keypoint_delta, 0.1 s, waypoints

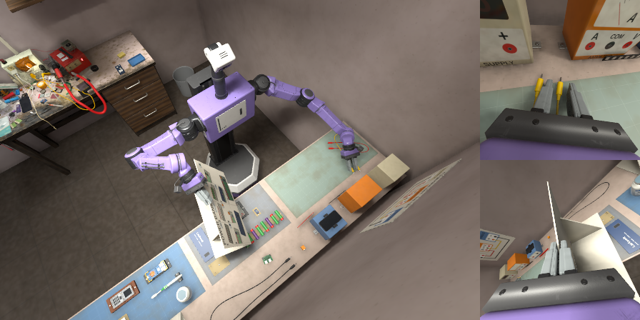R -185 973 272, 55 58 -60, -82 50 -27, 7. L 625 1344 569, 24 61 -75, -95 0 -30, 30. Base. Camera 1363, -5 90 43, 100 5 0

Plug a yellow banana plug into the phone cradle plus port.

R499500500495502499506496502 L500500501528498508471498490 B500500500
